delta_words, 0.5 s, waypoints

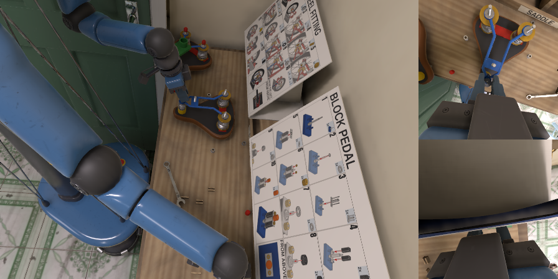R 152 827 87, 21 98 -1, -3 0 -100, 31. L -4 731 612, 31 95 4, 14 -1 -99, 19. Base. Camera 865, 9 85 52, 99 -11 0

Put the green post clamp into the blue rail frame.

R up 1 near 1 tipaway 0 close 9 L right 0 ccw 1 close 3 B500500500
